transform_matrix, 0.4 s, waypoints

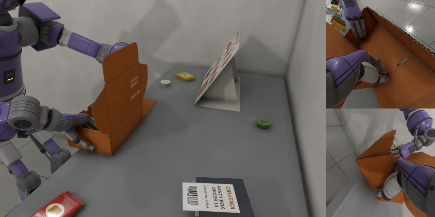R 617 -141 877, 63 13 -77, -15 99 4, 12, tips 15 34 123, 21 62 124, 4 61 124, -12 61 122. L 601 97 870, 19 25 -95, -13 97 23, 0, tips 25 -40 126, 27 -53 122, 1 -46 73, -18 -118 120. Base. Camera 1082 -598 1336, -39 79 -47, 90 44 0
right matrix: -0.765 -0.151 0.626 0.617 -0.089 0.988 0.130 -0.141 -0.638 0.043 -0.769 0.877; gripper: 0.012; thumb: 0.015 0.034 0.123; index: 0.021 0.062 0.124; middle: 0.004 0.061 0.124; ring: -0.012 0.061 0.122
left matrix: -0.973 -0.126 0.192 0.601 -0.076 0.965 0.250 0.097 -0.217 0.229 -0.949 0.870; gripper: 0.000; thumb: 0.025 -0.040 0.126; index: 0.027 -0.053 0.122; middle: 0.001 -0.046 0.073; ring: -0.018 -0.118 0.120
base: 0.000 0.000 0.000

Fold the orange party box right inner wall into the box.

right matrix: -0.750 -0.107 0.653 0.618 -0.086 0.994 0.065 -0.147 -0.656 -0.008 -0.754 0.871; gripper: 0.000; thumb: 0.021 0.072 0.103; index: 0.019 0.041 0.116; middle: 0.005 0.049 0.120; ring: -0.011 0.054 0.120
left matrix: -0.975 -0.128 0.183 0.602 -0.074 0.959 0.273 0.098 -0.210 0.253 -0.944 0.866; thumb: 0.029 -0.056 0.121; index: 0.020 -0.039 0.115; ring: -0.019 -0.118 0.119
